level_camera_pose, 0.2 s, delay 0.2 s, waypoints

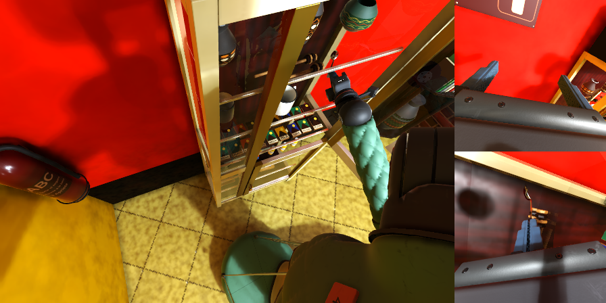R 396 583 574, -6 19 98, 51 85 -14, 2. L -512 156 66, -5 7 100, 100 -5 5, 110. Camera 1743, 2 91 40, 100 -2 0
R599646393494519598551585486002 L372539267495507600600495505110

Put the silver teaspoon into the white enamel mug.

R593640398484515598494599484000
